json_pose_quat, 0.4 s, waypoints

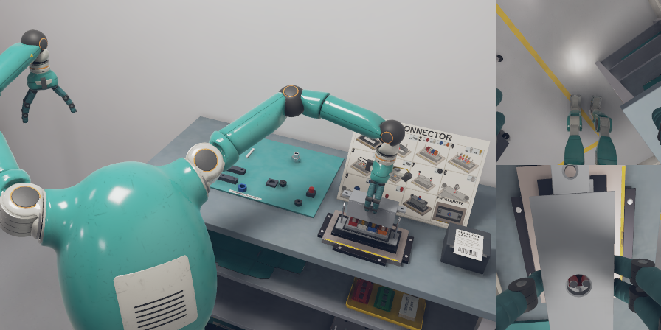R -142 -692 145, 1 3 -100, -62 79 2, 51, tips 0 -34 145, 12 34 147, -12 34 147. L 552 98 273, 0 0 -100, 0 -100 0, 126, tips 0 75 145, 12 -74 147, -12 -74 147. Base. Camera -999 208 1031, 73 -40 -55, -46 -89 4
{"right": {"position": [-0.142, -0.692, 0.145], "rotation": [0.007, -0.326, 0.945, 0.011], "gripper": 0.051, "thumb": [0.000, -0.034, 0.145], "index": [0.012, 0.034, 0.147], "middle": [-0.012, 0.034, 0.147]}, "left": {"position": [0.552, 0.098, 0.273], "rotation": [0.000, -1.000, 0.000, 0.000], "gripper": 0.126, "thumb": [0.000, 0.075, 0.145], "index": [0.012, -0.074, 0.147], "middle": [-0.012, -0.074, 0.147]}, "base": [0.000, 0.000, 0.000]}

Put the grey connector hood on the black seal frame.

{"right": {"position": [-0.141, -0.692, 0.126], "rotation": [0.005, -0.325, 0.946, 0.011], "gripper": 0.036, "thumb": [0.000, -0.006, 0.136], "index": [0.012, 0.012, 0.141], "middle": [-0.012, 0.011, 0.141]}}
